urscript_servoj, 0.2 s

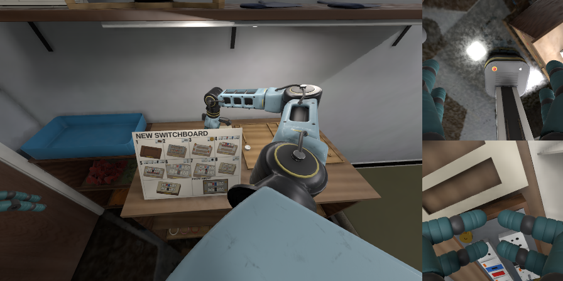R joints 91 90 -105 96 -91 73 81, 410 -503 111, 5 1 -100, -26 96 0, 9, tips 19 -13 108, 19 12 108, -19 12 108, -19 -12 108. L joints 117 30 -114 84 -66 84 -42, 522 142 271, 0 0 -100, 0 -100 0, 112, tips 19 66 131, 19 -66 131, -19 -66 131, -19 66 131. Torso joints 702. Base. Head -54 46. Camera 101 -67 624, 40 -57 -72, -81 -58 0
servoj([1.5928, 1.5684, -1.8295, 1.6806, -1.5945, 1.2774, 1.4195]) # right
rq_move(235) # right
set_thumb([0.019, -0.013, 0.108]) # right
set_index([0.019, 0.012, 0.108]) # right
set_middle([-0.019, 0.012, 0.108]) # right
set_ring([-0.019, -0.012, 0.108]) # right
servoj([2.0460, 0.5256, -1.9870, 1.4731, -1.1467, 1.4603, -0.7330]) # left
rq_move(0) # left
set_thumb([0.019, 0.066, 0.131]) # left
set_index([0.019, -0.066, 0.131]) # left
set_middle([-0.019, -0.066, 0.131]) # left
set_ring([-0.019, 0.066, 0.131]) # left
set_torso([0.702])
set_base([0.000, 0.000, 0.0000])
set_head([-0.9490, 0.7994])

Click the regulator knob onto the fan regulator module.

servoj([1.5888, 1.7875, -1.8217, 1.7288, -1.6086, 1.3111, 1.2592]) # right
rq_move(228) # right
set_thumb([0.019, -0.014, 0.109]) # right
set_index([0.019, 0.014, 0.109]) # right
set_middle([-0.019, 0.014, 0.109]) # right
set_ring([-0.019, -0.014, 0.109]) # right
servoj([2.0477, 0.5249, -1.9863, 1.4720, -1.1464, 1.4622, -0.7333]) # left
set_torso([0.701])
set_base([0.000, 0.000, 0.0003])
set_head([-0.9463, 0.7989])
